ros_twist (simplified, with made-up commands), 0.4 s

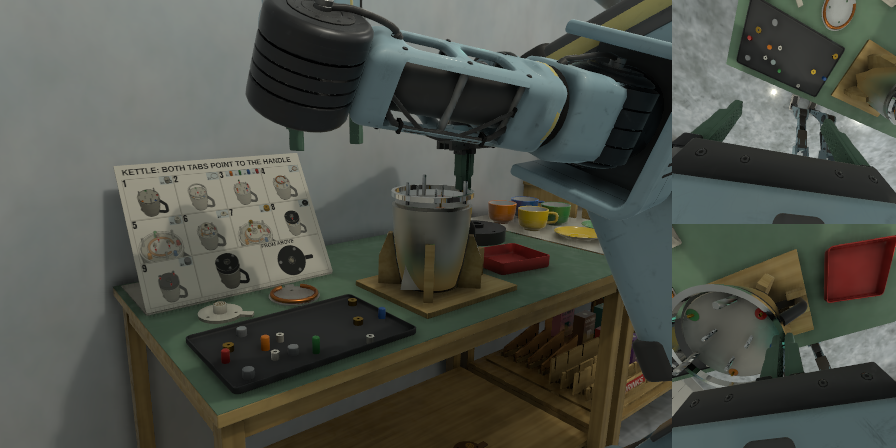R 427 -75 220, -1 -1 -100, -25 -97 1, 5. L 394 344 337, -1 -1 -100, 2 -100 1, 110. Base. Camera -159 874 395, 69 -68 -23, -70 -71 0

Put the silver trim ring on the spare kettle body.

right_twist: {linear: {x: 0.000, y: 0.000, z: -0.011}, angular: {x: 0.00, y: 0.00, z: 0.00}}
right_gripper: {position: 0.000}
left_twist: {linear: {x: 0.000, y: 0.000, z: 0.000}, angular: {x: 0.00, y: 0.00, z: 0.00}}
left_gripper: {position: 0.110}
cmd_vel: {linear: {x: 0.000, y: 0.000}, angular: {z: 0.000}}
